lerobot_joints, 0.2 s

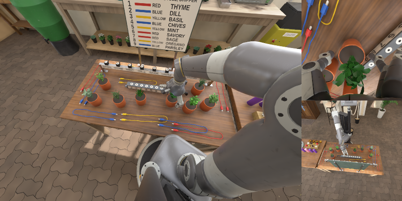R joints -24 9 19 124 -19 56 -29, 370 275 72, 0 0 -100, 50 86 0, 105, tips 0 -65 176, 30 125 157, 0 63 178, -30 125 157. Torso joints 562. Base. Head 35 61. Camera -6 195 673, 40 28 -87, 57 -82 0
{"j1.pos": -23.9, "j2.pos": 9.1, "j3.pos": 19.0, "j4.pos": 123.5, "j5.pos": -19.0, "j6.pos": 56.2, "j7.pos": -29.3, "grip.pos": 69, "thumb_x.pos": 0.0, "thumb_y.pos": -65.2, "thumb_z.pos": 175.6, "index_x.pos": 30.3, "index_y.pos": 124.5, "index_z.pos": 157.2, "middle_x.pos": 0.0, "middle_y.pos": 63.3, "middle_z.pos": 178.1, "ring_x.pos": -30.3, "ring_y.pos": 124.7, "ring_z.pos": 156.7, "t1.pos": 561.5, "forward.pos": 0.0, "left.pos": 0.0, "turn_left.pos": 0.0, "pan.pos": 35.1, "tilt.pos": 60.8}

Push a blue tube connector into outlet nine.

{"j1.pos": -23.9, "j2.pos": 9.3, "j3.pos": 19.0, "j4.pos": 123.9, "j5.pos": -18.9, "j6.pos": 55.3, "j7.pos": -28.8, "grip.pos": 69, "thumb_x.pos": 0.0, "thumb_y.pos": -65.5, "thumb_z.pos": 175.5, "index_x.pos": 30.3, "index_y.pos": 124.9, "index_z.pos": 156.8, "middle_x.pos": 0.0, "middle_y.pos": 63.4, "middle_z.pos": 178.9, "ring_x.pos": -30.3, "ring_y.pos": 124.8, "ring_z.pos": 156.4, "t1.pos": 561.5, "forward.pos": 0.0, "left.pos": 0.0, "turn_left.pos": 0.0, "pan.pos": 35.1, "tilt.pos": 60.8}
